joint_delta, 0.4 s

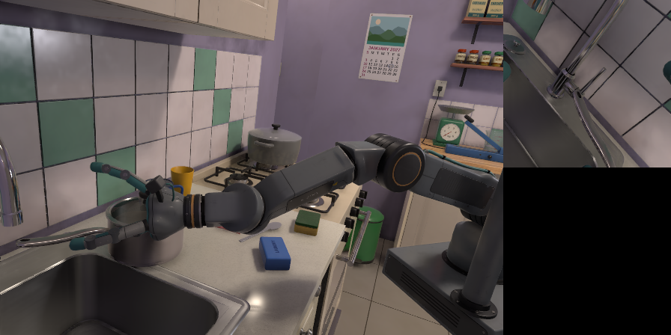R joints -91 66 46 55 -27 47, 108 920 175, 26 96 -11, 96 -25 11, 142, tips 0 -82 147, 71 41 147, -73 42 146. Torso joints 509. Camera -483 875 456, 89 -34 -30, -33 -94 10

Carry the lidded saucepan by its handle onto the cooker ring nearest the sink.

R510520534303456568500t500500500i500500500m502499501
